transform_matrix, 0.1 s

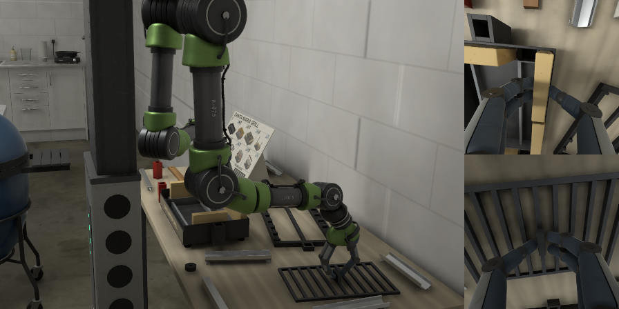R 470 -172 30, -7 1 -100, -99 15 7, 15, tips 0 -15 143, 12 17 145, -12 16 145. L 311 443 102, -5 1 -100, 100 -1 -5, 16, tips 0 16 143, 12 -17 145, -12 -17 145. Base. Camera -247 -1331 728, 31 91 -26, 95 -32 2
right matrix: -0.148 -0.986 -0.072 0.470 -0.989 0.147 0.013 -0.172 -0.003 0.073 -0.997 0.030; gripper: 0.015; thumb: 0.000 -0.015 0.143; index: 0.012 0.017 0.145; middle: -0.012 0.016 0.145
left matrix: 0.006 0.999 -0.048 0.311 1.000 -0.006 0.009 0.443 0.008 -0.048 -0.999 0.102; gripper: 0.016; thumb: 0.000 0.016 0.143; index: 0.012 -0.017 0.145; middle: -0.012 -0.017 0.145
base: 0.000 0.000 0.000

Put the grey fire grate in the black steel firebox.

right matrix: -0.147 -0.987 -0.070 0.470 -0.989 0.147 0.013 -0.173 -0.003 0.071 -0.997 0.027; gripper: 0.018; thumb: 0.000 -0.020 0.145; index: 0.012 0.019 0.146; middle: -0.012 0.019 0.146
left matrix: 0.007 0.999 -0.048 0.310 1.000 -0.007 0.009 0.442 0.009 -0.048 -0.999 0.102; gripper: 0.001; thumb: 0.000 -0.010 0.131; index: 0.012 0.008 0.132; middle: -0.012 0.008 0.132
